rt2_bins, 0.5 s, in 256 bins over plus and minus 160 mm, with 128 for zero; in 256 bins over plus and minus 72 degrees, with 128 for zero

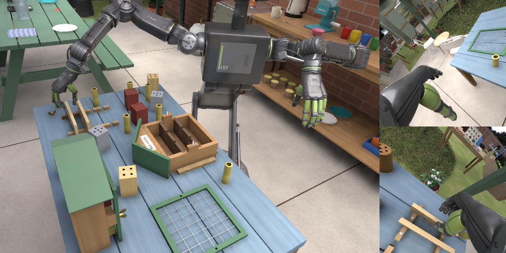R 296 -708 121, -3 9 -100, 51 -85 -10, 29, tips 15 25 125, 21 68 126, 4 69 125, -12 69 121, -19 34 60. L 501 161 267, 0 0 -100, -100 0 0, 96, tips 15 12 123, 21 -106 124, 4 -106 125, -13 -107 122, -28 -104 102. Base. Camera 1280 -285 771, -80 7 -60, 3 100 8

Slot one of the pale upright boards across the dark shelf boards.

0 127 124 123 128 129 125 179 128 128 128 128 128 128 128 128 128 128 128 128 128 128 128 128 128 128 128 128 128 0 128 128 128 128 128 128 128 128 128 128 128 128 128 128 128 128 128 128
